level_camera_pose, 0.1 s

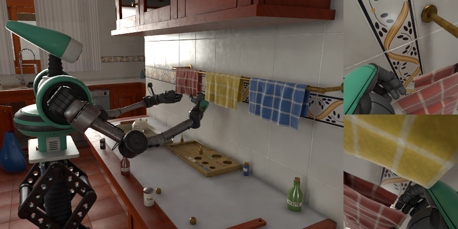R 119 250 1465, -41 -33 85, 90 1 44, 30, tips 15 25 124, 21 70 125, 4 70 125, -12 71 122, -28 73 109. L 22 258 1653, 41 -35 -84, -90 0 -44, 32, tips 15 -24 124, 21 -70 126, 4 -71 125, -12 -71 121, -28 -73 109. Base. Camera 591, 0 23 97, 100 1 0
R530563616459467585590501544030t500500500i500500500m500500500r500500500l500500500 L506564663541465416410500456032t500500500i500500500m500500500r500500500l500500500 B500500500

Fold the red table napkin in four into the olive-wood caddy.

R530562617459467585590501544032t500498500i500500501m500500499 L506564663541464416410500456032t499501500m500500499l500499500
